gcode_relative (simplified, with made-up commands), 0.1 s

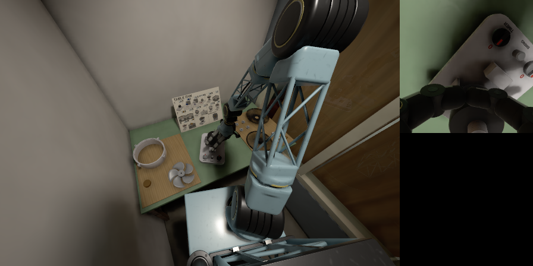R 527 -64 933, -1 3 -100, -40 91 4, 0, tips 0 -13 158, 30 124 157, 0 8 161, -30 124 157. Base. Camera 15 191 1699, 61 -10 -78, -16 -99 0

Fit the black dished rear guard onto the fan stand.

G91 G1 X16.2 Y-22.8 Z0.1
M100 (index) 0.0 -2.1 1.6
M100 (ring) 0.0 -2.1 1.6
